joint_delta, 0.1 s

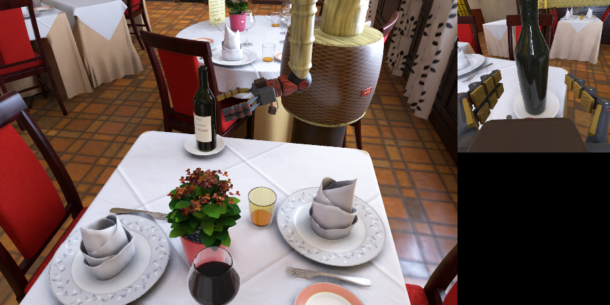R joints 72 29 65 94 40 -81 5, 22 -552 163, -39 -89 -25, -92 40 -1, 117. Torso joints 336. Camera 894 -1134 712, -67 47 -58, 58 82 -1

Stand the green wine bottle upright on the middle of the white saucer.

R472480511526524489515515
